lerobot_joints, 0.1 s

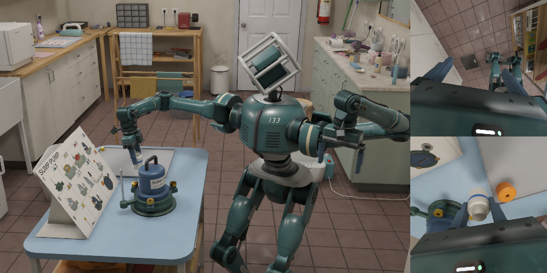R joints 100 82 -94 96 -78 98 -100, 391 -447 117, -8 16 -98, -91 -42 1, 45. L joints 168 70 -135 102 119 -115 29, 331 402 319, -1 0 -100, 0 -100 0, 110. Torso joints 324. Base. Camera 1560 784 924, -74 -55 -39, -59 80 0
{"right_j1.pos": 100.4, "right_j2.pos": 81.7, "right_j3.pos": -94.1, "right_j4.pos": 95.8, "right_j5.pos": -77.9, "right_j6.pos": 98.2, "right_j7.pos": -99.7, "right_grip.pos": 40, "left_j1.pos": 168.2, "left_j2.pos": 70.1, "left_j3.pos": -135.4, "left_j4.pos": 102.4, "left_j5.pos": 118.7, "left_j6.pos": -114.9, "left_j7.pos": 28.7, "left_grip.pos": 100, "t1.pos": 324.4, "forward.pos": 0.0, "left.pos": 0.0, "turn_left.pos": 0.0}

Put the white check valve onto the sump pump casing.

{"right_j1.pos": 105.8, "right_j2.pos": 78.1, "right_j3.pos": -99.0, "right_j4.pos": 101.7, "right_j5.pos": -75.4, "right_j6.pos": 97.5, "right_j7.pos": -96.8, "right_grip.pos": 32, "left_j1.pos": 168.3, "left_j2.pos": 70.0, "left_j3.pos": -135.3, "left_j4.pos": 102.2, "left_j5.pos": 118.8, "left_j6.pos": -115.0, "left_j7.pos": 28.6, "left_grip.pos": 100, "t1.pos": 323.0, "forward.pos": 0.0, "left.pos": 0.0, "turn_left.pos": 0.0}
